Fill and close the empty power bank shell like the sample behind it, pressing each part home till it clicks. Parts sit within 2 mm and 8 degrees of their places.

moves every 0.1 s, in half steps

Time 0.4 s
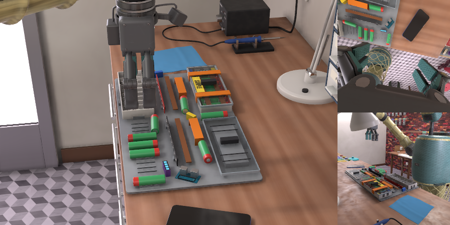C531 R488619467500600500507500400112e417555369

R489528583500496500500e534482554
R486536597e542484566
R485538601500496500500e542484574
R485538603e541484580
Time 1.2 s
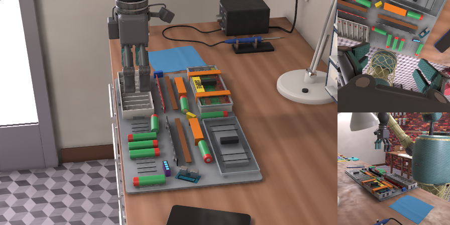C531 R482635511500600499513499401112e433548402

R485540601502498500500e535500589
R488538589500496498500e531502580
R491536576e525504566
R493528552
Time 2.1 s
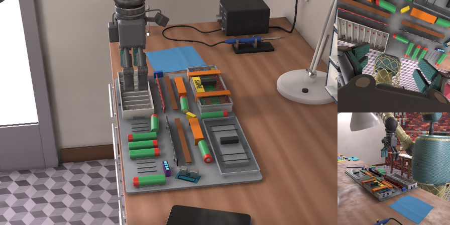C531 R479645531500600500515500401112e441549424

hold
R500500500
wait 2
R507504493500514500460
R515510487500532500460
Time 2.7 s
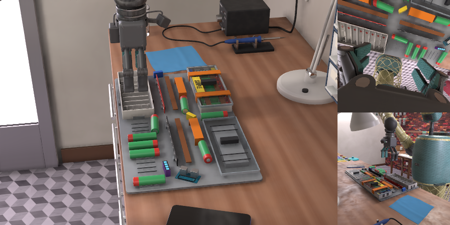C531 R480646530500600500507500400101e441549424

R523516478500552500460e485486503
R530520472500568500460e483484505
R535522466500578500460e478480510
R538522465500582498460e474476515
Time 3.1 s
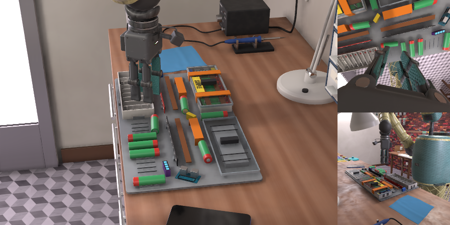C531 R487650524500600500457500410018e437546425

R538522465500582498483e476476520
R537522467500582500500e477478524
R537524467500582500500e480480529
R535524466500580500500e481482531
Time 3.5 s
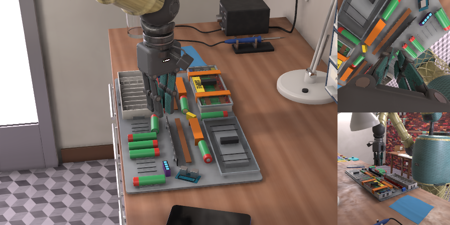C531 R495656516500600501413500450015e433541430

R531534470500572498500e487488532
R526544475500558498500e498498532
R515544485500534500500e505504526
R507534495500514500500e509506516
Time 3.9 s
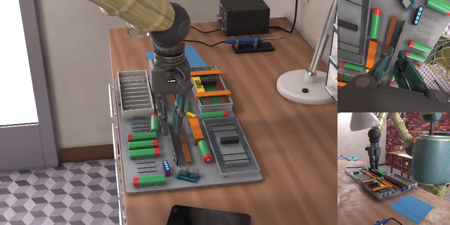C531 R500664512500600501401500484015e432540436

R500518500e506504509
Re501500504
R500500500
R500500500
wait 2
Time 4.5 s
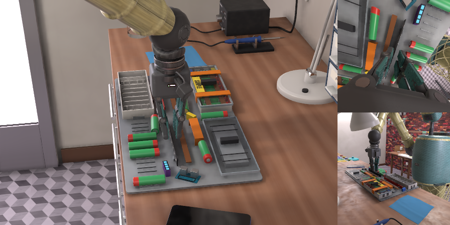C531 R500666512500600501401501485015e433541437

R500500500500502500500
hold
hold
R500508502
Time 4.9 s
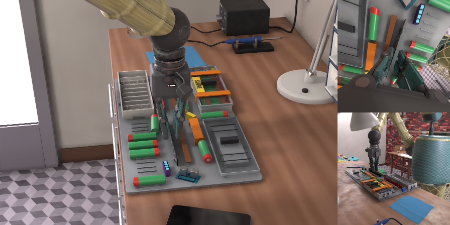C531 R500666512500600501401501485015e433541437

R500518502
R502518500498502500500
R502512500
hold
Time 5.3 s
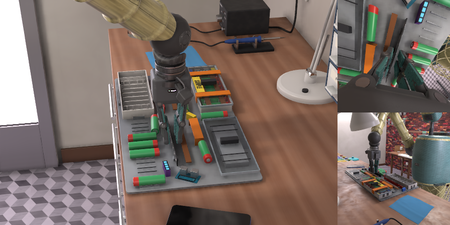C531 R500669512501600500401501486015e434542439

R498502502500500500485
hold
hold
R500500500
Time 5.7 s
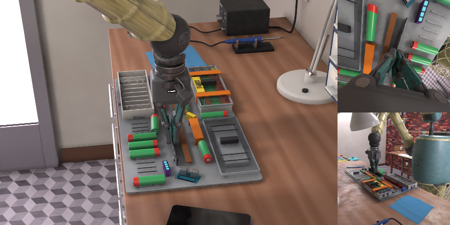C531 R500670512500600500401501486003e434542440

R500496500
R500474500e493494486
R500452502500498498500e484488478
R494448507500484498500e486490479
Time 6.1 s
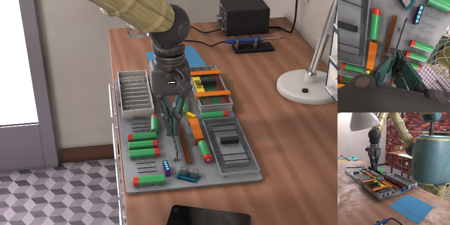C531 R500663512501600501401501484003e432540437

R489460516500468500500
R482478529500450502500
R476490538500432502500e524520480
R473498541500422500500e533526480
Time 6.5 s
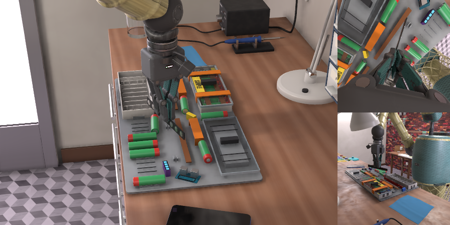C531 R496658519501600500416501446003e433542433

R473500543500420500500e534530483
R470502545500420500500e535530487
R470500545500420500500e535532491
R471500543500420500500e534532493
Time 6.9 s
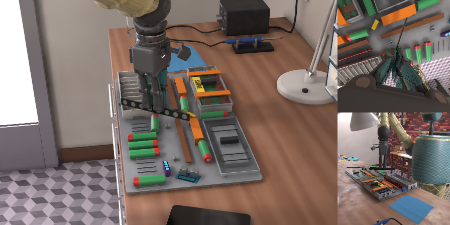C531 R489659528501600500462501407003e441548431

R473500541500420500500e533534497
R473500543500420500500e535534501
R472500545500420500500e536534505
R471500543500420500500e533534507
